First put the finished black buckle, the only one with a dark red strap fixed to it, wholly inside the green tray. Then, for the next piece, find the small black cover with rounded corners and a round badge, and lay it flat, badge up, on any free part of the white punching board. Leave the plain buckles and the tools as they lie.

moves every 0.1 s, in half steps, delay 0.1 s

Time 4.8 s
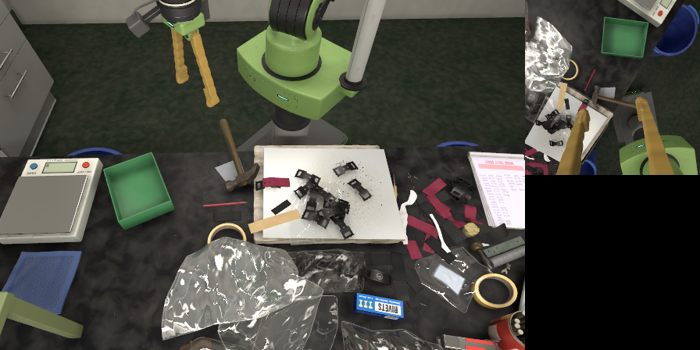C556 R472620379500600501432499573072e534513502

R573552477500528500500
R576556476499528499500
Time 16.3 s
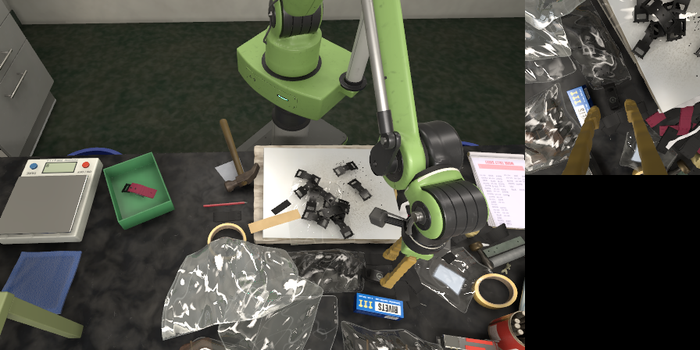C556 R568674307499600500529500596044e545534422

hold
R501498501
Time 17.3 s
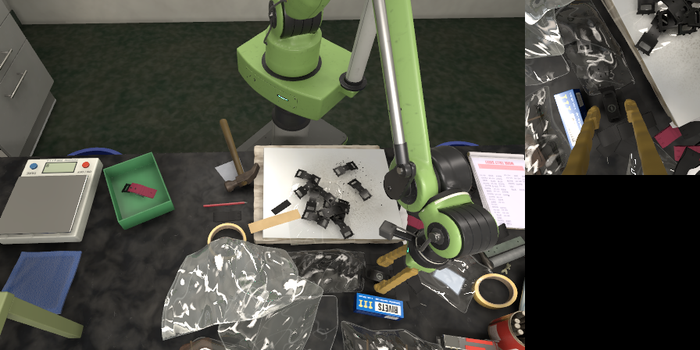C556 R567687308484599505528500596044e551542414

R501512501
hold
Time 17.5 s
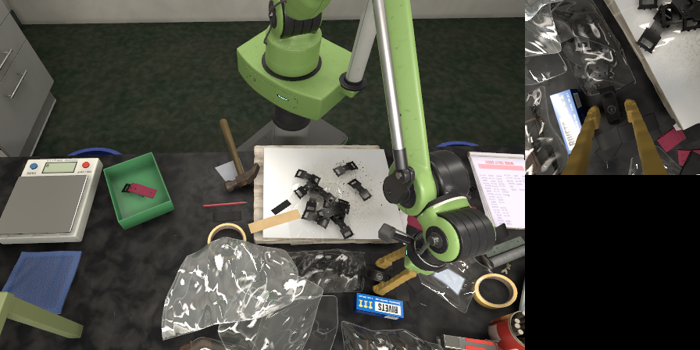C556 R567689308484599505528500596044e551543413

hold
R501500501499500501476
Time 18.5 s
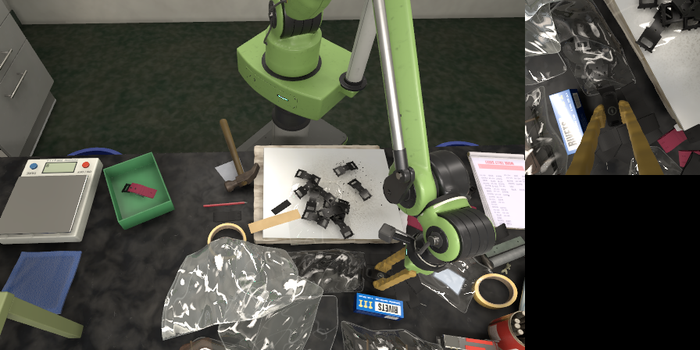C556 R568688308483598505528500596021e551543413

R501454501
R501450501
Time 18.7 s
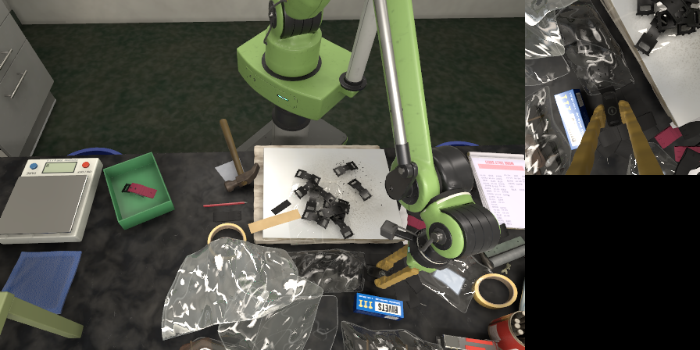C556 R568683308483598505528500596021e550541415

R500464503
hold
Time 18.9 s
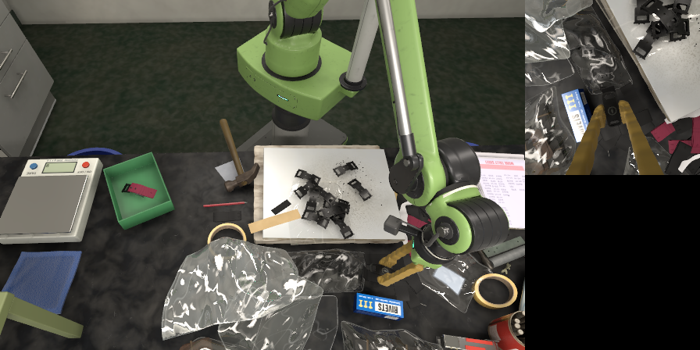C556 R568679308483598505528500596021e550539418

hold
R501498501
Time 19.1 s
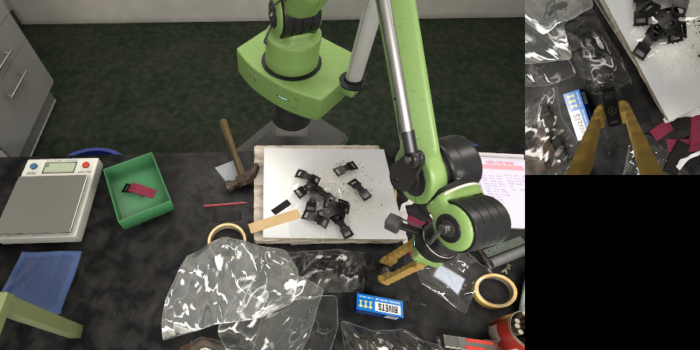C556 R567679308483598505528500596021e550539418

R503494503
R503480511500500497500
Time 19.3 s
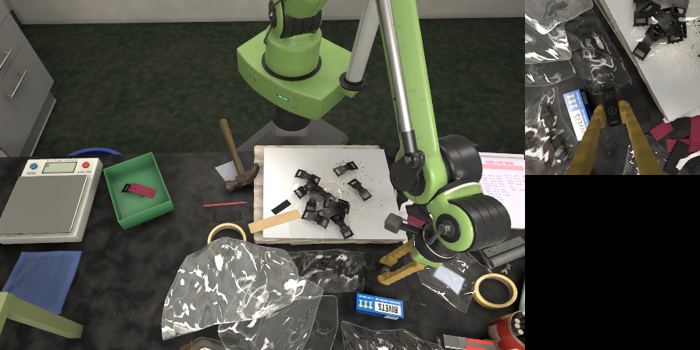C556 R568679308483598505528500596021e550539418

R505464524499500493500
R506458548497500492500
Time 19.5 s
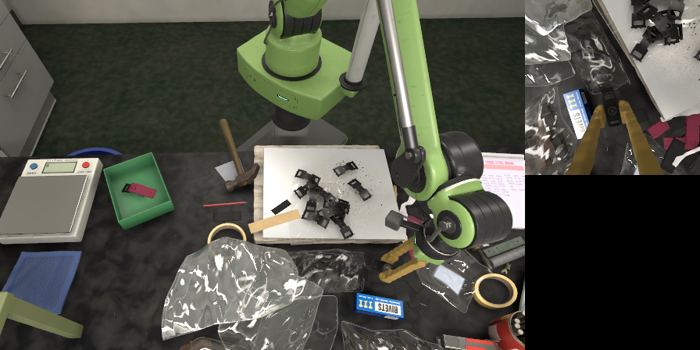C556 R568675310486599504528500596021e549536421

R509466571497500489500
R512480590496500487500
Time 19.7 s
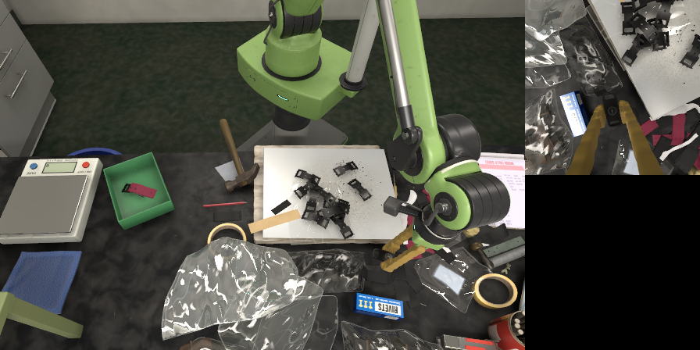C556 R569671317489599503528500596021e547531428

R512492599496500487500
R512504599497500486500
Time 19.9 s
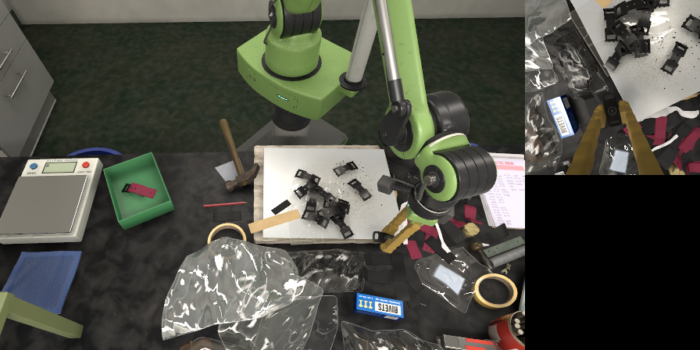C556 R570671328494600501528501596021e545526437

R511514589498500487500
R506530562
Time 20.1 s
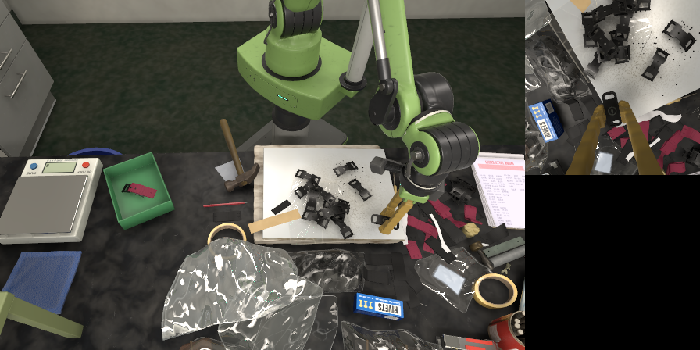C556 R571672338499600499528501596021e543523443

R506542537
R503540514
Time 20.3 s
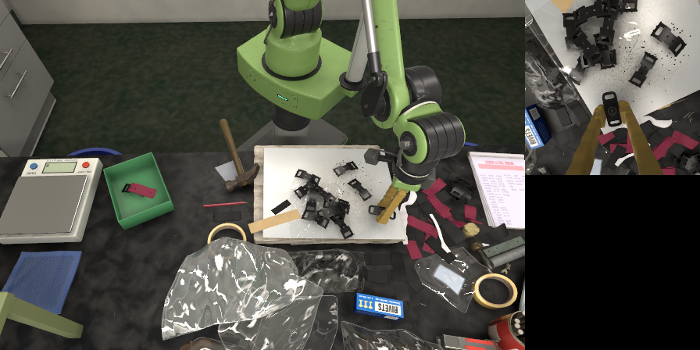C556 R571677342500600499528501596021e544523443

R503526506
R501512501
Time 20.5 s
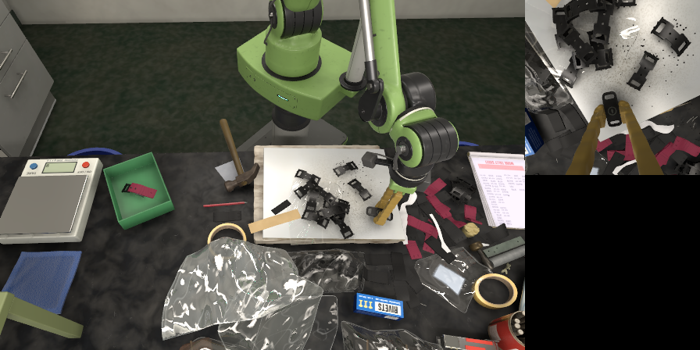C556 R572680342500600500528500596021e545524440

hold
hold
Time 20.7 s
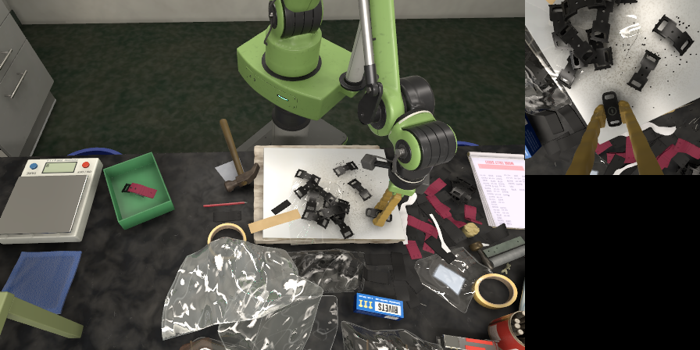C556 R572681342500600500528500596021e545525440

hold
R501498501500500500515
hold
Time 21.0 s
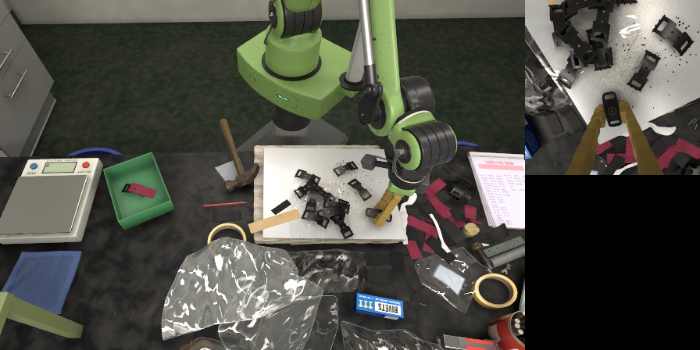C556 R572680342500600500528500596021e545525440

hold
hold
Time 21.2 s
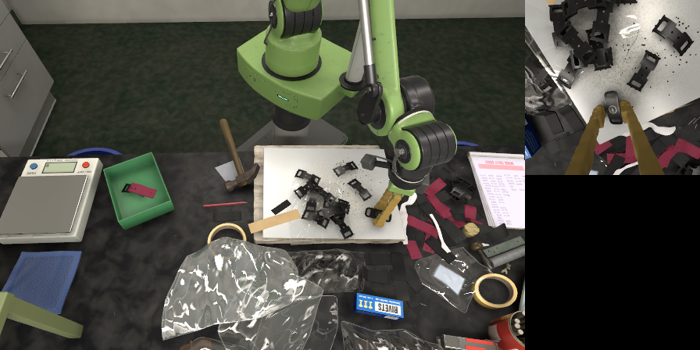C556 R572680342500600500528500596034e545525440

hold
hold
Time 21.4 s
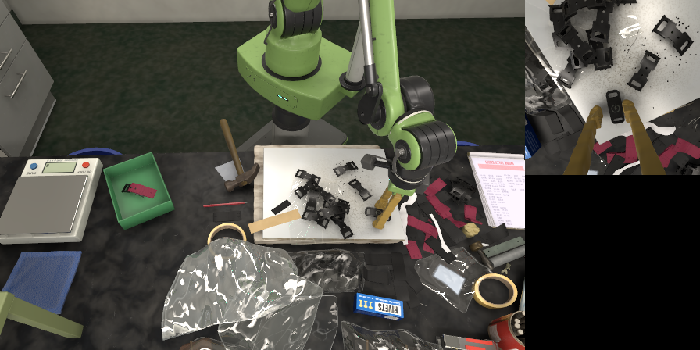C556 R572680342500600500528500596036e545525440

R501496501
R501476501
R501452501
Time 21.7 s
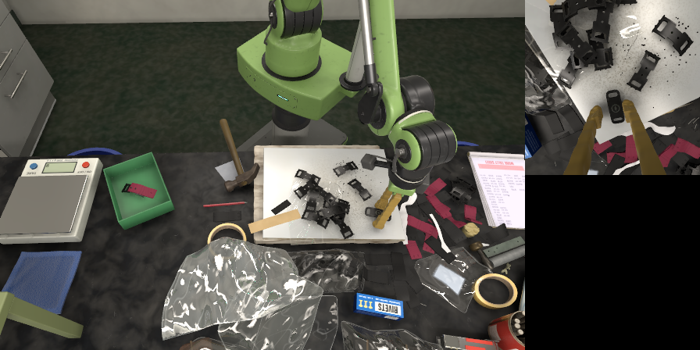C556 R572679342500600500528500596036e544524441

R500428503
R501418501
